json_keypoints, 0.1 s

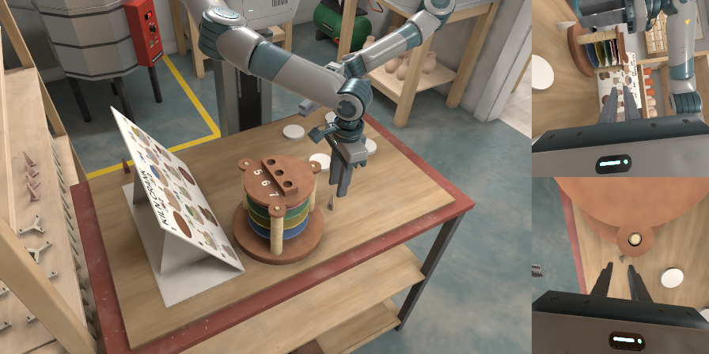R 788 -140 923, 1 0 -100, -99 16 0, 35. L 557 -106 1005, 40 -91 -6, 2 -5 100, 14. Base. Camera 1323 -612 1640, -64 32 -70, 45 89 -1
{"right": {"points": [787.4, -140.2, 1042.6, 815.1, -144.3, 922.7, 761.0, -135.4, 922.4]}, "left": {"points": [508.8, 3.5, 1011.6, 557.4, -107.1, 1021.5, 556.6, -105.3, 987.9]}, "base": [0.0, 0.0, 0.000]}

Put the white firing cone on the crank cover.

{"right": {"points": [785.8, -146.1, 1034.4, 813.5, -150.2, 914.5, 759.3, -141.5, 914.3]}, "left": {"points": [508.7, 4.2, 1011.8, 557.3, -106.3, 1021.7, 556.5, -104.5, 988.0]}, "base": [0.1, 0.0, 0.000]}
